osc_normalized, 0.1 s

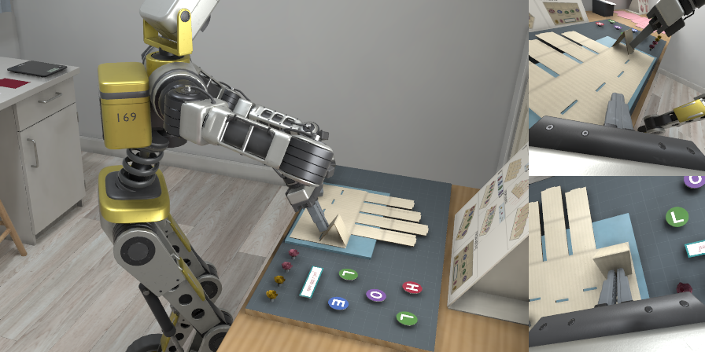R 370 -236 58, 42 -27 -87, -54 -84 0, 4. L 434 -34 40, -13 -89 -44, -99 15 -1, 0. Base. Camera -120 -1441 817, 24 86 -44, 97 -26 3

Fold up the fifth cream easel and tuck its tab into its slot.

[-0.010, 0.006, 0.012, 0.000, 0.000, 0.000, 0.87, 0.000, 0.000, 0.000, 0.000, 0.000, 0.000, 1.00, 0.000, 0.000, 0.000]
